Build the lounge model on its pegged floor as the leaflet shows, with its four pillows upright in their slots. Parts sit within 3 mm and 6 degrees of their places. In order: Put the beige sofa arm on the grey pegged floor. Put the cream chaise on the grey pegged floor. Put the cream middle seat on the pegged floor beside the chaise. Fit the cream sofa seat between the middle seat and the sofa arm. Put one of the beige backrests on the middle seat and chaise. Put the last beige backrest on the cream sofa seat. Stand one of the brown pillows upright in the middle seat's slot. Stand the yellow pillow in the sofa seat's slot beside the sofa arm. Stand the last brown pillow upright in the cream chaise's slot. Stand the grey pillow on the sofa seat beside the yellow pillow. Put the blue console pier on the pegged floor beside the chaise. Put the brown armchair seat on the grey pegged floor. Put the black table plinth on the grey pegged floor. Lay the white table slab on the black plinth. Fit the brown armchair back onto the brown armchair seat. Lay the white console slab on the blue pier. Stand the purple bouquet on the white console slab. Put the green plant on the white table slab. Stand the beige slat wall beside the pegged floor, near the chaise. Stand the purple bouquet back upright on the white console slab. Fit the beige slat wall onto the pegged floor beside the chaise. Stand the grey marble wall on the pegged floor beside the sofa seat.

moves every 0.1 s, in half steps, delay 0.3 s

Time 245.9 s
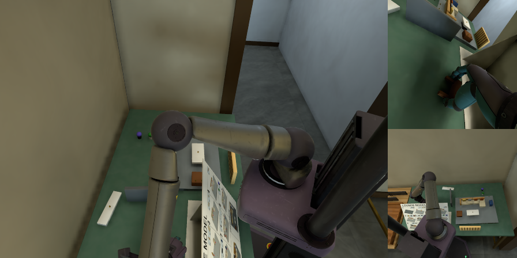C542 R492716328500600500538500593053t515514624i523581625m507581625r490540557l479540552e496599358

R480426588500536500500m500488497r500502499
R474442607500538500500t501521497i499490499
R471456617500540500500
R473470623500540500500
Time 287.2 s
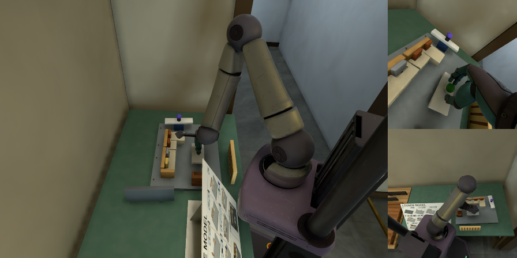C542 R519701437497600502501498600034t515523624i524571625m506571625r490541561l479539555e544566424

Rl500500502
Rr500499501
Rr500499501
R502488499
R502468499
R506456498500508500500
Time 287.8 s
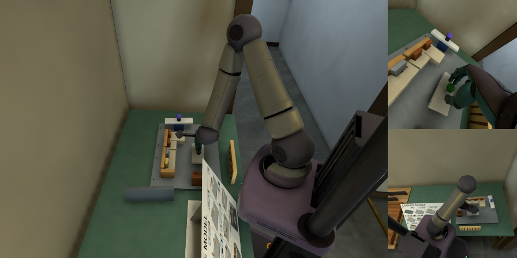C542 R519701437497600502501498600034t515523624i524571625m506571625r490540565l478539559e544566424

R512454496500518500500t500499500i500501500m500501500
R518462494500530500500
R524468493499538498500
R530476491499542498500
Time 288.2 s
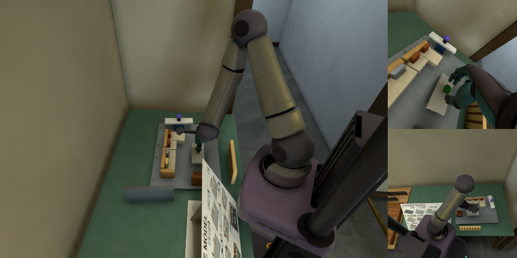C542 R519696437497600502504498600034t515523624i524571625m506571625r490540566l478539559e546562421

R535480490499544498500
R539484489499544498500
R540486491499544498500
R542488490500544500500
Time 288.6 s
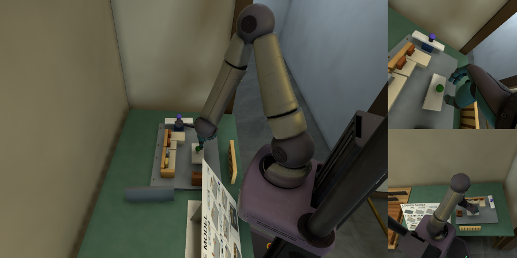C542 R523690436498600502526498596035t515522624i524572625m506572625r490540566l478539559e548557416

R542490490498544501500
R542492490497544500500
R542494490499544498500
R542496490499544498500e513502511
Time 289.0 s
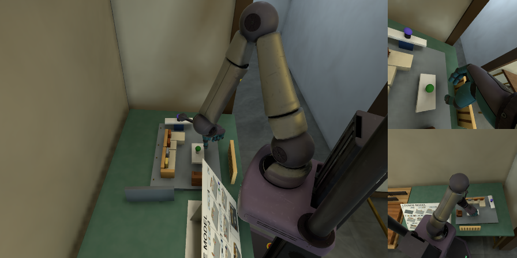C542 R530688434499600502551498586036t515522624i524572625m506572625r490540566l478539559e549555414

R542496490499546498500
R542496490498544501500
R541496488498544501500
R542496490500544500500
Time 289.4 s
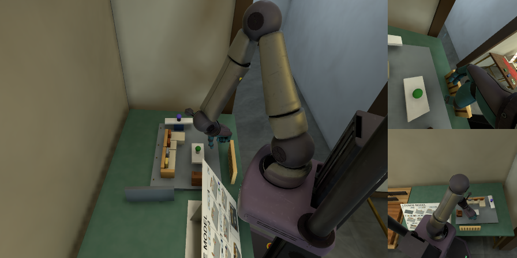C542 R537687432500600502573499568036t515522624i524572625m506572625r490540566l478539559e551554414

R542498490499544498500
R542500490499544498500
R543502489497544500500
R543504489498544501500
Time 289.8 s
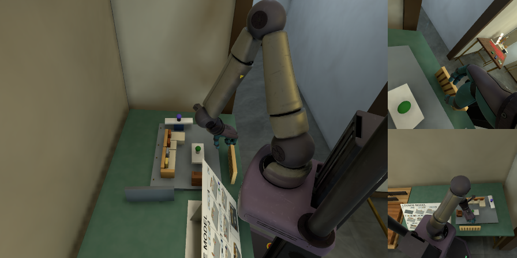C542 R544687430500600501589499546036t515522624i524572625m506572625r490540566l478539559e554554415

R541508488498544501500
R535514490498542501500
R527518493500538500500
R519520496500530500500
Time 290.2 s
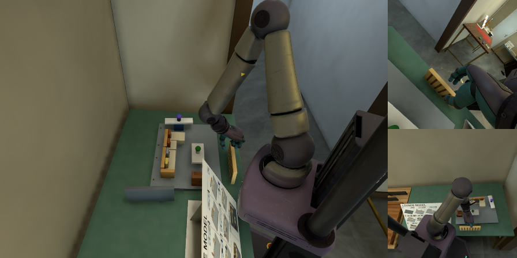C542 R552687429500600500598500520036t515522624i524572625m506572625r490540566l478539559e557554417

R510520497500520500500
R506516498
hold
R502502499
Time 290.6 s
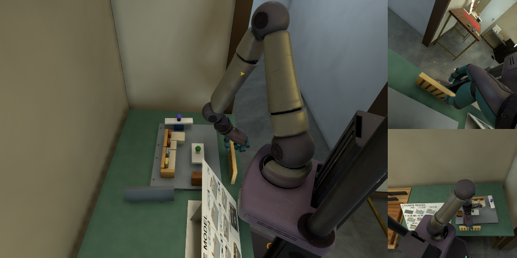C542 R556690427500600500600500498036t515522624i524572625m506572625r490540566l478539559e559556421

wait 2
R502516499
R502534499t500504500i500496500m500496500
R502546499t501507499i499497500m500497499
R502546499t500503500i500496500m500497500
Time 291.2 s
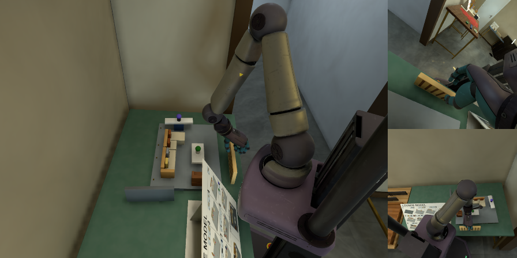C542 R556692427500600500600500496036t515522624i524572625m506572625r490540566l478539559e558558423

R502538499t501508499i499496499m500496499r500500499
R503528498t500498500i501500500m500501500r500501500
Rt500507498i500496499m500497499r500500499l501500499
R502506499t499497501i500501501m500501501r500500501l501500500
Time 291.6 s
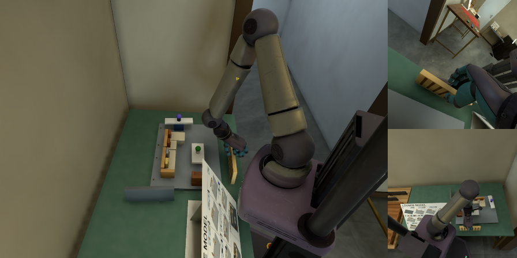C542 R556699427500600500600500496027t515527624i523569625m506569625r490540566l478539559e554564427

hold
Rt500500502i500497501m500497501l500500501
Rt500504500i500495500m500495500
Rt500506500i500494500m500495500
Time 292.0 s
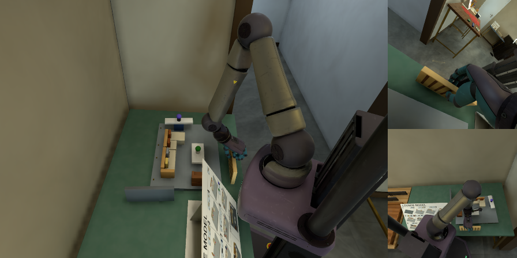C542 R556703427500600500600500496021t515530623i524566625m506567625r490540565l479539559e552567429

Rt500506500i500494500m500495500
Ri500494500m500495500
Rt500499500i500499500m500494500
Rt501511496i499494497m500496497r500500499l500500499
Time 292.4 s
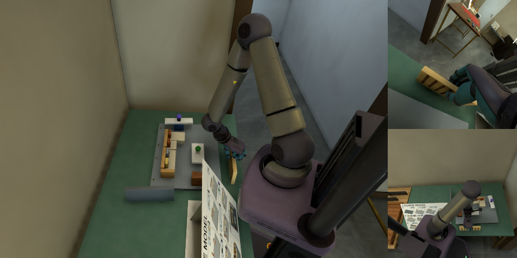C542 R556703427500600500600500496017t515531624i523563626m506563625r490540566l479539560e552567429

Rt502522492i498490496m500493496r500500497l500500497
Rt503527489i498488495m500491494
Rt503528488i498486495m499488494r500500497l501500497
Rt503528488i498485494r500500497l501501498
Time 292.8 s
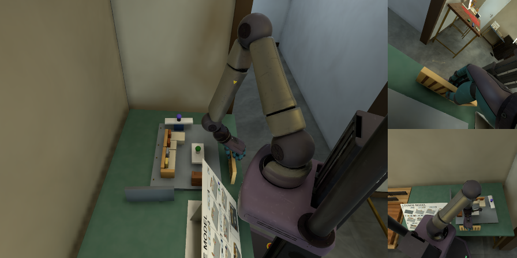C542 R556703427500600500600500496013t515532625i524559626m506559626r490540566l479539560e552567429

Ri497485494m499487494r500500497l501501498
Rr500500497l500500498
Rt504528488r500500497l500500498
R502494499
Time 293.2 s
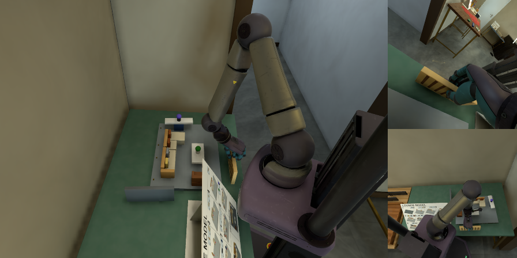C542 R556703427500600500600500496010t515535624i524559625m506560625r490540562l479540556e552567430

R502478499t504527488r500501498l500501498
R502458499
R500432500
R494414502t504526489m499488494r499501499l500501499
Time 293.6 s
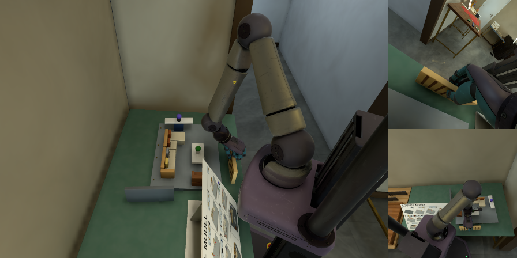C542 R556703427500600500600500496010t515535624i523560625m506560625r490540559l479540553e552567429

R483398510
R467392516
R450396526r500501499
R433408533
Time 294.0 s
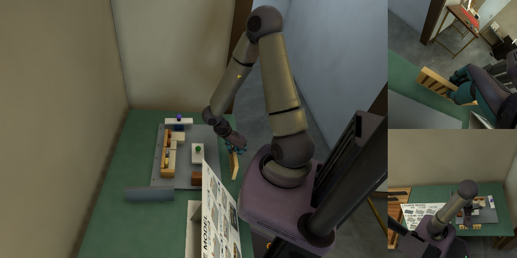C542 R556693428500600500600500496010t515535624i523560625m506560625r490541557l479541552e558559423

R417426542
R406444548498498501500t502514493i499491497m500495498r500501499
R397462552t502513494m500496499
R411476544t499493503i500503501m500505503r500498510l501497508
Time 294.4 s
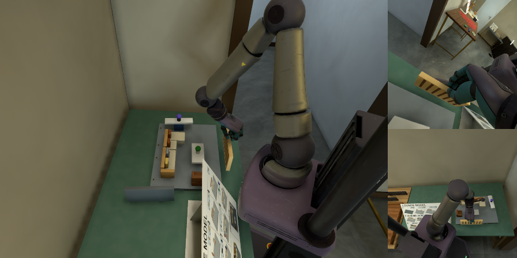C542 R548674432500600500600500496000t516546620i522553623m506553621r490542556l478542551e564549412

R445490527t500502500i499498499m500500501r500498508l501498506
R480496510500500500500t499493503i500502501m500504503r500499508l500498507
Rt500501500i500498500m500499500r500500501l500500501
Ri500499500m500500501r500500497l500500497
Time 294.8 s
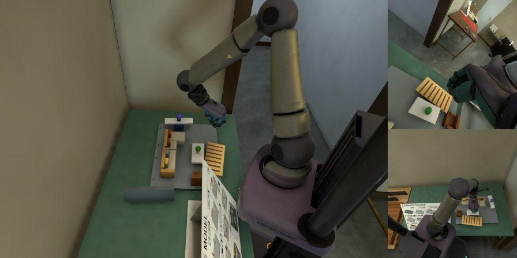C542 R531666440500600499600500497000t516546621i523554624m506553622r490542558l479541553e559552414

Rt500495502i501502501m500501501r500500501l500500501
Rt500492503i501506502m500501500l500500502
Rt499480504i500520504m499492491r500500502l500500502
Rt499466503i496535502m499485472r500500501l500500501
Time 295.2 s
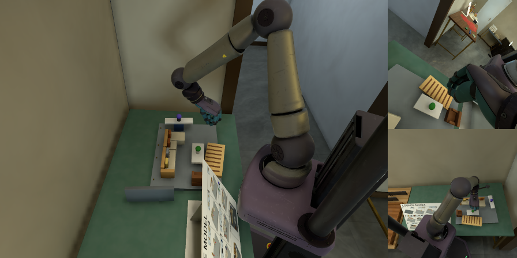C542 R528666442500600499600500497000t515543622i523554624m506554624r490540564l479539558e558553415

Rt500459499i493540498m500487462
Rt501465496i494530495m501498463
Ri495515496m501502480
Ri497505498
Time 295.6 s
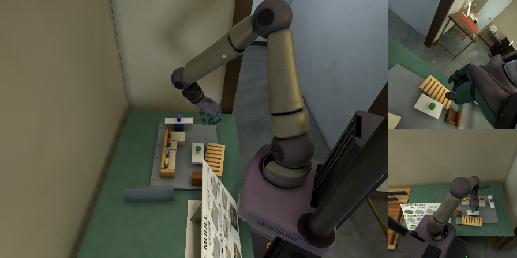C542 R528666442500600499600500497023t514523627i523575629m505545612r490540565l478539559e558553415

Rm500501497
hold
R506508505497500500500
R512520513493502500500
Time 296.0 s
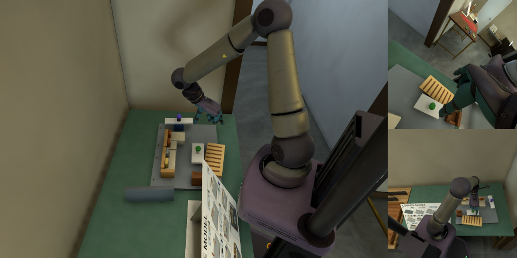C542 R528666442500600499600500497070t515489623i516604624m506542577r490540566l478539560e558553415

R520534525486504500500
R525546531478506501500
R531556539470508502500
R534564544465508503500
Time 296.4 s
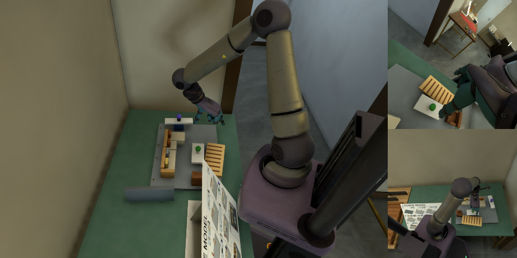C542 R529668443500600497600500496071t515488623i515605624m506543575r490540566l478539560e558554417

R537568548464508504500
R538572546462508505500
R537574545462510505500
R536574543462510505500
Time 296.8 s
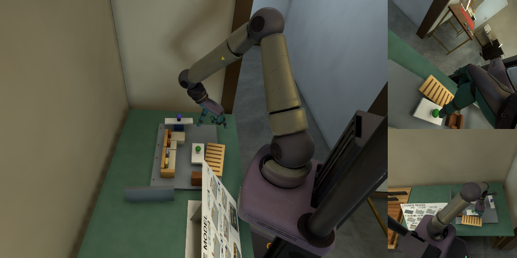C542 R534678450499598478600500491071t515488623i515605624m506543575r490540566l478539560e559562428

R530572538465508506500
R524566530469508505500
R517554517476506505500
R507542507485504503500
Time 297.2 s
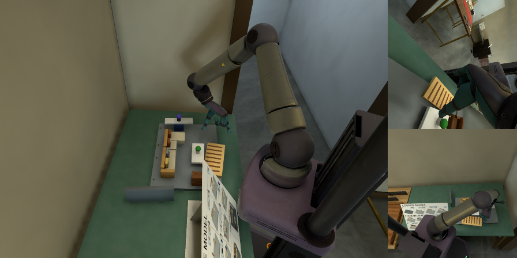C542 R540691457494589456599500486071t515488623i515605624m506543575r490540566l478539560e563578441

R503526500
hold
R502502499500500500500
hold
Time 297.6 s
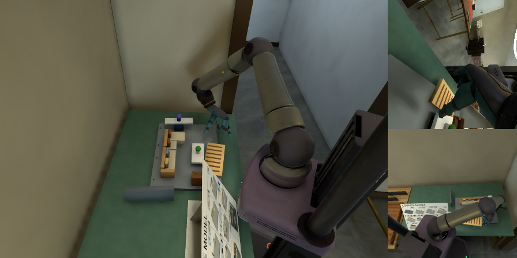C542 R542700460490582444598500482071t515488623i515605624m506543575r490540566l478539560e564592449

hold
R500508490
R496520481
R493542466
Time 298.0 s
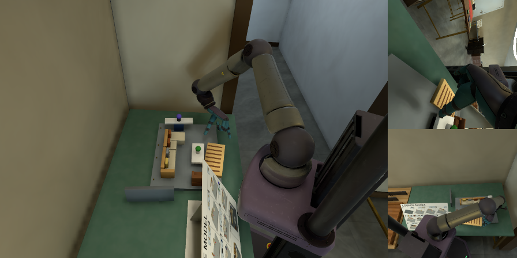C542 R542701460490582443598500482071t515488623i515605624m506543575r490540566l478539560e564594450

R492554459
R494550460e504534512
R496536471t500501500i500499500e513528511
R499522481t500506502i500494502m500500499r500500499l501500499
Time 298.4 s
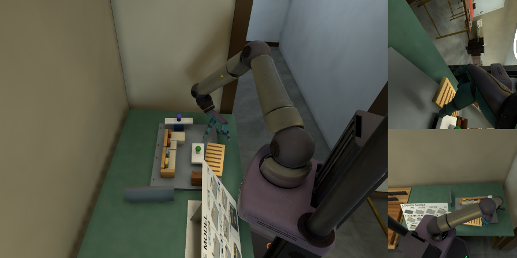C542 R541706457490582443598500482071t515488623i515605624m506543575r490540566l478539560e564595450

R499514488t500502501i500499500r500499500l501500500
Ri500503499r500500501
Rr500500501
Ri500504499m500500501
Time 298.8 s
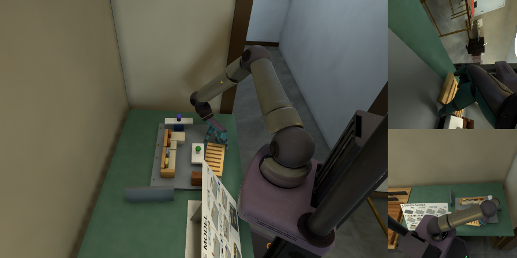C542 R541712452490582443598500482066t515491624i515599626m506543574r490540566l479539559e565600452

Rt500512501i500501500
Rt500514501
hold
Rt500503501i500492502m500500499r500500499l500500499
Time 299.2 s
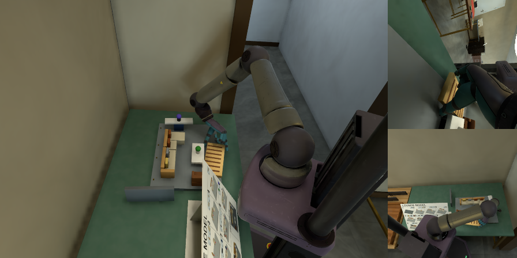C542 R541713451490582443598500482067t515491624i515602625m506543574r490540566l479539560e564601452

Rt500513502i501478504m500500497r500500497l500500498
Rt500527500i501467503l500500497
R500500497t501531499i501468502m500500497r500500497l501500497
Rt501532498m500500497r500500497
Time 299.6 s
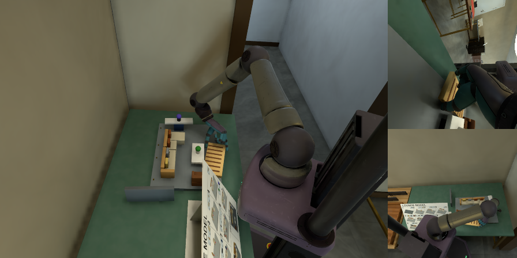C542 R541713451490582443598500482056t516501625i515600626m506543574r490540566l479539559e564601452

Rm500500497r500500497l501501497
Rm500500497r500500497
Rm500500497r500500497l500500498
Rm501500497r500501497l500500498
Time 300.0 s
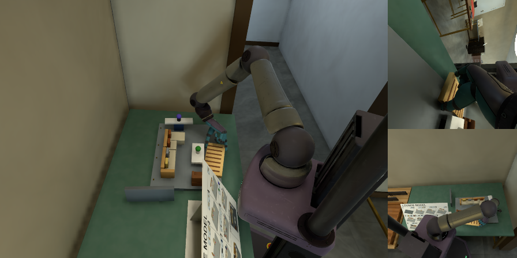C542 R541713452490582443598500482054t515501625i515596626m506543570r490540562l479539556e564601452

R502500503
R504498512m500500497l500501498
R505496524501498502500r499501498
R507496534501494502500
R508496541500490500500i502471501m500501499r499501499l500501499
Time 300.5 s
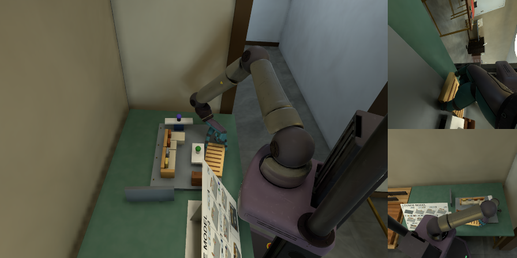C542 R541713452490582443598500482054t515501625i514596626m507543566r491541558l479540553e564601452

R509496550500484500500
R508490553504482499500
R508480549514484500500t501533499r500502499
R505464538524488500500
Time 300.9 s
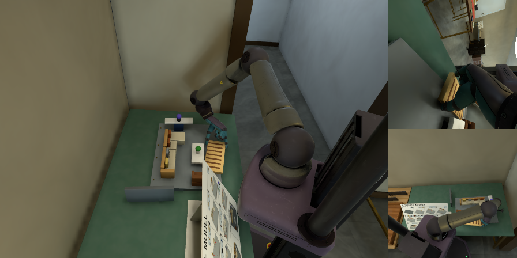C542 R542713457491582443599500485054t515501625i515596626m506544563r490542556l479541551e564603452

R504448526533494498500
R500436517540498498500
R498434511543500499500
R493434507543500499500
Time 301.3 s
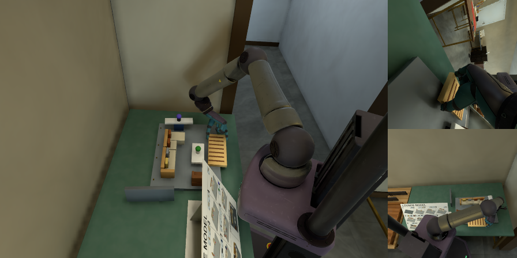C542 R543710466497586448600500495054t515501625i515595627m506544563r490543556l478541551e563601452

R492436506543500499500
R491438504543498499500
R491442501543498499500
R489448498540492498500
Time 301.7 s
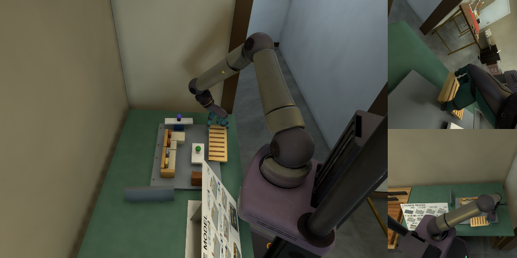C542 R543700470498596471600500496054t515501625i515595627m506544563r490543555l478541551e563585446

R489452498537486500500
R489458498533476501500
R493464497531472502500
R493470497528468502500
